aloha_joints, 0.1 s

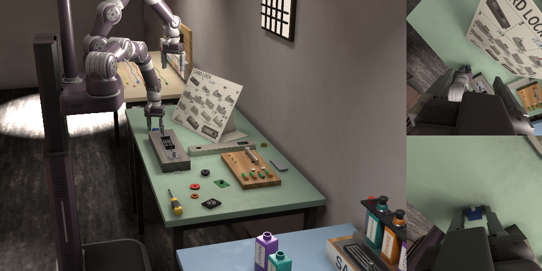R joints -58 78 15 54 0 32 -10, 322 227 18, 1 0 -100, 93 -37 1, 50. L joints 15 27 5 108 0 41 32, 433 289 314, -1 -1 -100, 73 -68 0, 94. Torso joints 858. Base. Camera -20 -2121 938, 23 90 -38, 97 -24 0
[0.263, 0.463, 0.084, 1.883, 0.007, 0.719, 0.555, 1.00, -1.012, 1.366, 0.256, 0.947, -0.008, 0.564, -0.175, 0.53, 0.858, 0.000, 0.000, 0.000]

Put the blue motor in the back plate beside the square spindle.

[0.263, 0.464, 0.084, 1.882, 0.007, 0.719, 0.555, 1.00, -1.012, 1.367, 0.255, 0.945, -0.007, 0.567, -0.175, 0.15, 0.858, 0.000, 0.000, 0.000]
